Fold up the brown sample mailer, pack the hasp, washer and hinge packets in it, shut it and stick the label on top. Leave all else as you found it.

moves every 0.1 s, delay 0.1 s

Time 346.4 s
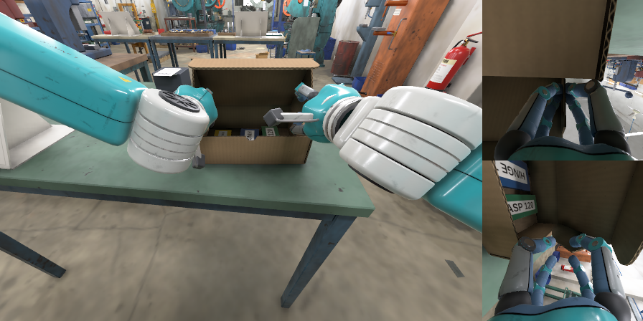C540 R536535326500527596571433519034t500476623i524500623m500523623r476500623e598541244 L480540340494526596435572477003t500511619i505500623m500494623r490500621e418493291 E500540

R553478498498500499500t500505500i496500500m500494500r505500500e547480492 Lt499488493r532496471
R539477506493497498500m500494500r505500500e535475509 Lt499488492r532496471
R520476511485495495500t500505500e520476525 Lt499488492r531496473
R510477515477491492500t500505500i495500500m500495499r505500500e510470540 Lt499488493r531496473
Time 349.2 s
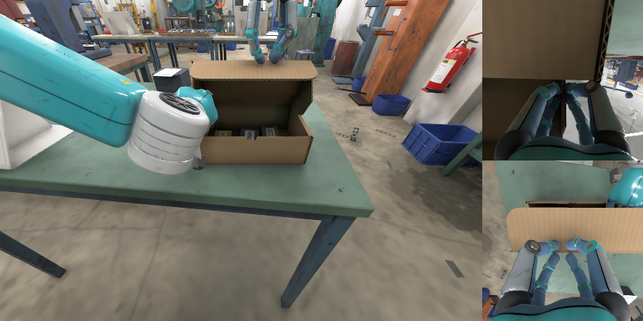C540 R513516339500600500428500570019t500484623i516500623m500516623r484500623e570473297 L480541340494526596435572477003t500511619i505500623m500494623r490500620e418493291 E500540

Lt499492496i473500478m500526480r524498482
Lt500498499i491500495m500508495r508499496
Lt500501500i501500500m500499500r499500500
Lt500502500i502500500m500498500r498500500
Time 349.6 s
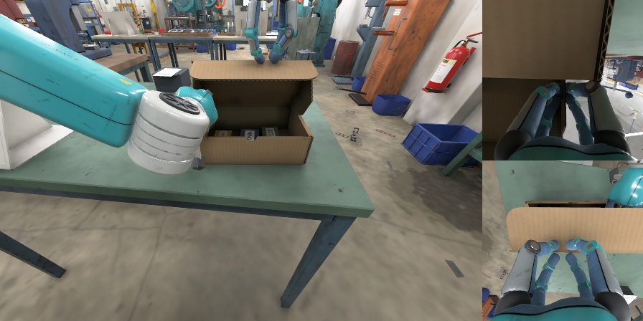C540 R512516339500600500428500570019t500484623i516500623m500516623r484500623e570473297 L480541340494526596435572477006t500512620i506500624m500493623r489500621e418493291 E500540

Lt500503500i503500500m500497500r497500500
Rm500499500 Lt500504500i504500499m500496499r496500500
Lt500510502i514500499m500488500r491500501
Lt500513503r489500502
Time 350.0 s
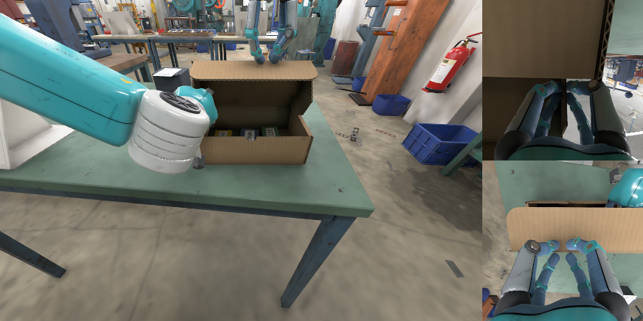C540 R512516338500600500428500570018t500484623i516500623m500516624r484500623e570473297 L480541340494526596435572477016t500517620i511500623m500488623r485500621e418493291 E500540

Lt500513503r490500502
Lt500506501r497500501
L500498497t500501501i505500501m500495500r498500501
Rm500500499 L502497490t500496500i503500500
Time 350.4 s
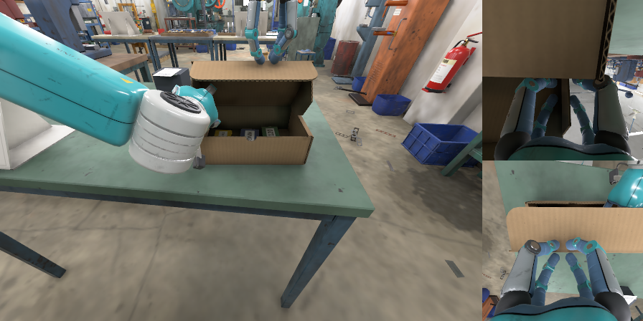C540 R512516338500600500428500570018t500484623i516500623m500516624r484500623e570473297 L480541340494526596435572477036t500528623i521500623m500479623r477500623e418493291 E500540

L504496482t500496500r499500500
L505494472
L504492467
L500490470e503501500
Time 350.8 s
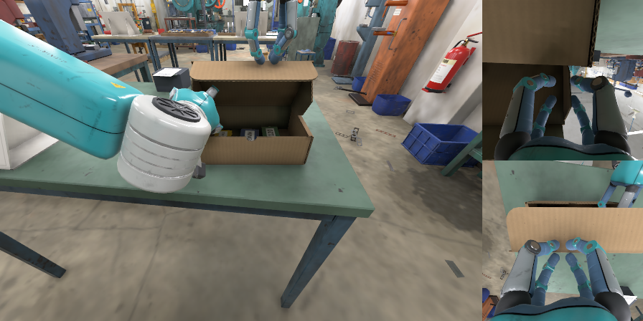C540 R512516338500600500428500570018t500484623i516500623m500516623r484500623e570473297 L481539330494526596435572476035t500524623i523500623m500476623r475500623e419495291 E500540

L492487476500502500500
L469483483500511500500
L448480488501519500500e432453491
L459486492500515500500e450460490
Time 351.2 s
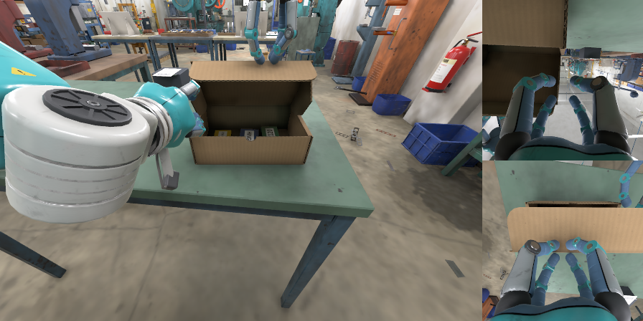C540 R513516338500600499428500570018t500484623i516500623m500516623r484500623e570473297 L470532322509526596432572487035t500524623i524500623m500476623r476500623e403484289 E500540

L485494496e480483495
Rm500500501 L500498499500501500500
hold
hold
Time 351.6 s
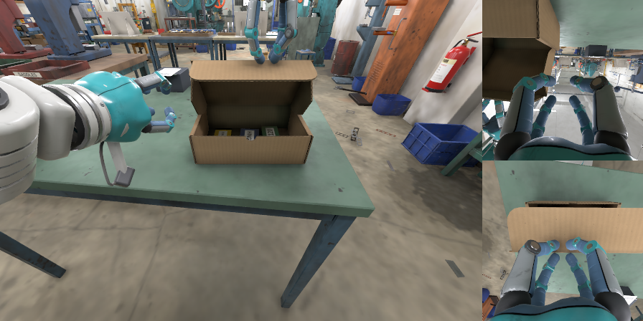C540 R513516338500600500428500570019t500484623i516500623m500516623r484500623e570473297 L466531321514526596431572491035t500524623i524500623m500476623r476500623e398480288 E500540

R501504496 L502490495485505505500t500497500i497500500m500504500r503500500
R502509492 L506482491470510510500t500495500i496500500m500505500r505500500
R502512490 L509480489468511510500i496500500m500505500e492435494
R502513491500501500500m500499499 L511484489472509508500t500495500i495500500m500505500r505500500e503443495
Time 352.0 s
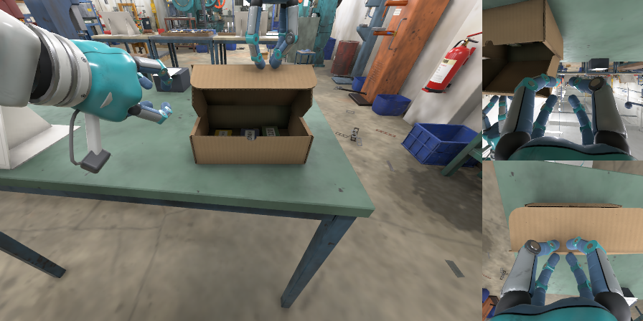C540 R513519336500600500428500570019t500484623i517500624m500516624r484500623e572475297 L468527318520557580422559478027t500520623i521500623m500480623r479500623e395461286 E500540

R502513492 L513488491479507506500t500495500i495500500m500505500r505500500e508461497
R502513492i498500499 L516492493487504504500t500495500m500505500r505500500
R501513492i496500499 L523496497493502502500t500495500i495500500m500506500r505500500
R501511493 L533498501t500495500i495500500m500506500r505500500
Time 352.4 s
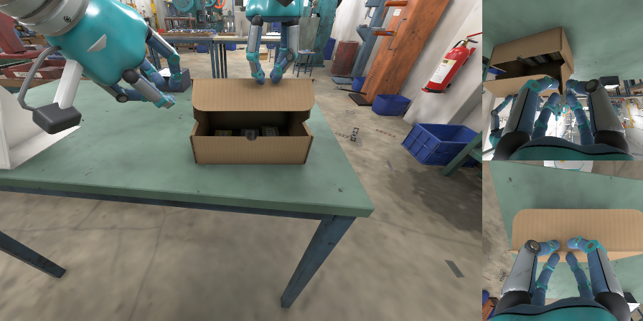C540 R513524333500600500429500570018t500484623i519500624m500516623r484500623e575479296 L476524314521574564417548472016t500515623i516500623m500485624r484500623e400450287 E500540

R501507496i495500499 L544502505t500495500i495500500m500506500r505500500
L548503508t500495500i495500500m500506500r505500500e548507516
Ri494500498e501498500 L532502505t500495500i495500500m500506500r506500500e534503509
Rm500500501 L512499502t500495500i495500500m500506500r506500500
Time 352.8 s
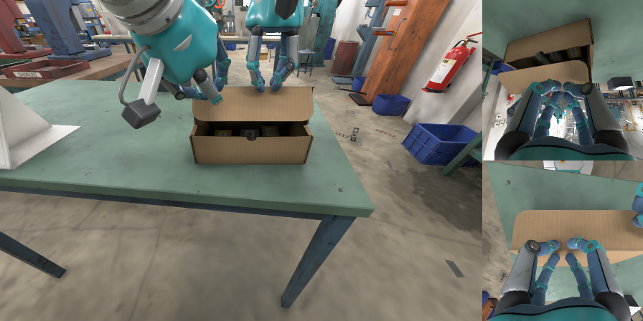C540 R513525331500600499429500570018t500484623i518500624m500516623r484500623e575479296 L493525317520574564417547471004t500509623i511500623m500491624r490500624e417452293 E500540

Lt500495500i495500500m500506499r506500500
Ri493500497 Lt500495500i494500500r507500499
R500501500 L500501500t500498499i496500499m500505498r505500498
Ri493500497m500501500 L500507504t500494497i491500496m500510495r510500495
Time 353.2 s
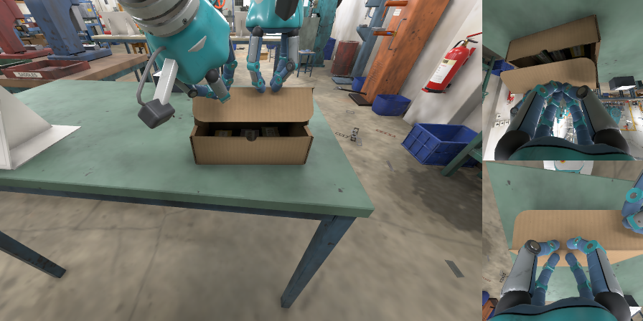C540 R513526331500600500429500570017t500484623i517500624m500515623r484500623e575479296 L493525317521574564417548471000t500506625i509500625m500493625r492500625e418453293 E500540

R500501501i493500497 L500514508
L500516508t500493497
L499514506t500494497
Rm500501501 L499512504
